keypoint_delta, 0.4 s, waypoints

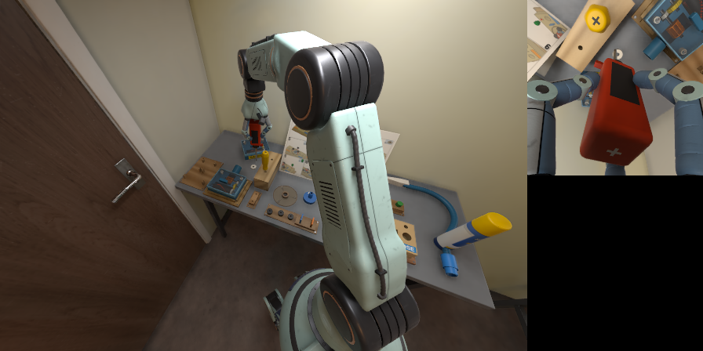R -32 443 571, 0 100 0, -98 0 21, 42, tips 0 -26 146, 25 16 146, -27 16 146. Base. Camera 690, 0 78 63, 100 0 0

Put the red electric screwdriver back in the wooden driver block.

R572500525478500487524500517t501512495i470488484m532491484 B500500500
